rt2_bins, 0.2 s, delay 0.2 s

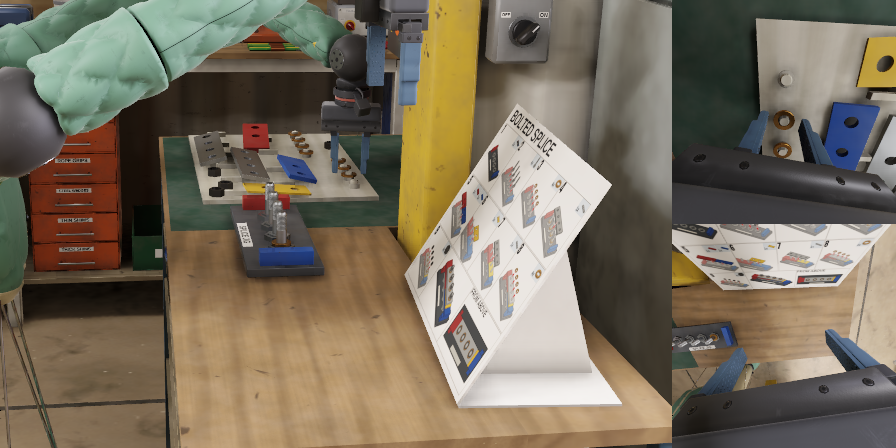R 605 -712 331, 0 0 -100, 0 -100 0, 110. L 777 1 35, 0 0 -100, -96 28 0, 43. Camera 164 -1978 581, 27 91 -30, 96 -28 3

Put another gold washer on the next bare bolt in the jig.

0 128 128 128 128 128 128 0 128 128 128 128 128 128 155
